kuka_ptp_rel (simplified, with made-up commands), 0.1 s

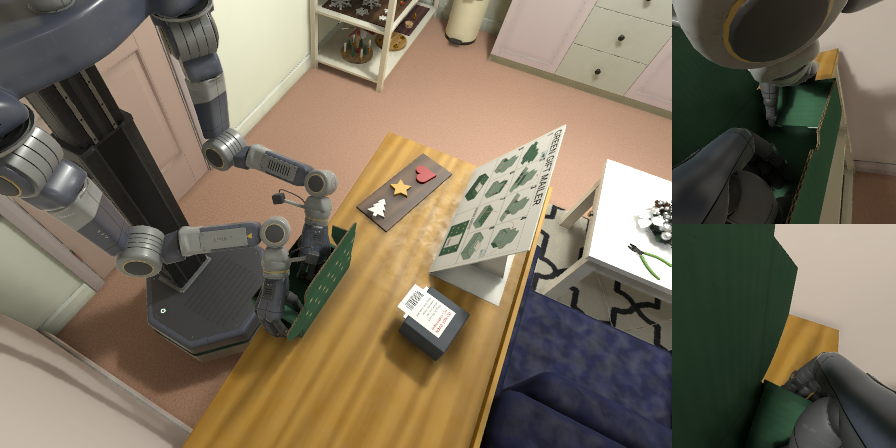R joints -23 22 -14 70 -45 -96 127, 520 -127 33, 45 -8 -89, 5 -99 11, 39, tips 14 3 124, 21 58 126, 4 55 126, -12 55 122, -28 58 110. L joints -30 16 31 80 36 -78 -51, 454 21 17, -15 -26 -95, -61 79 -12, 10, tips 17 -37 123, 21 -63 125, 5 -61 123, -11 -62 119, -27 -67 110. Torso joints 612. Base. Camera 721 -342 933, -23 49 -84, 88 48 3

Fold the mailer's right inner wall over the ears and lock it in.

R: PTP_REL {A1 -0.09, A2 0.15, A3 -0.21, A4 -0.31, A5 -0.53, A6 -0.38, A7 -0.12}
R: GRIP(22.1)
R: SET_middle({middle_x 0.0, middle_y 1.8, middle_z 0.2})
L: GRIP(17.3)
